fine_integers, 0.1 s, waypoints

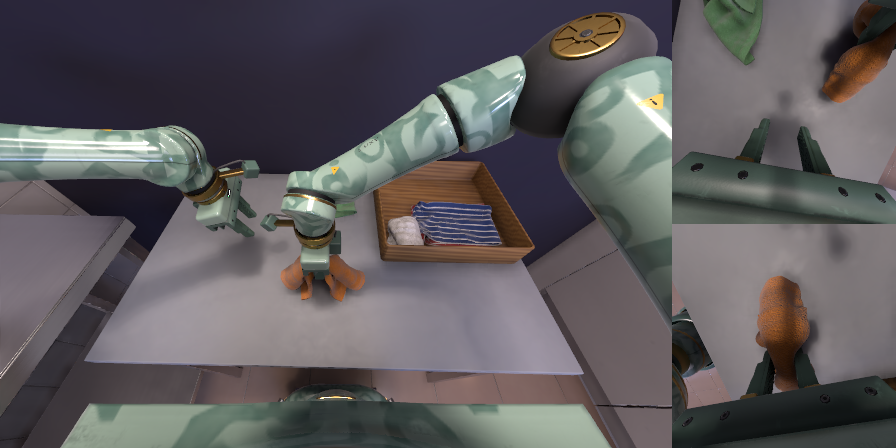R 379 35 893, -2 0 -100, 100 1 -2, 25. L 468 198 938, 15 -22 -96, -99 -8 -14, 40. Base. Head 0 52. Camera 153 0 1337, 62 0 -79, 0 -100 0
37923,3545,89315,-22029,-22273,239,2526,46755,19804,93760,22319,-20854,4098,3971,0,0,0,3,9076

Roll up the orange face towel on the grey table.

40800,3519,87637,-22127,-22405,-16,2423,46681,19726,93679,22252,-20844,4116,3971,0,80,0,21,9068
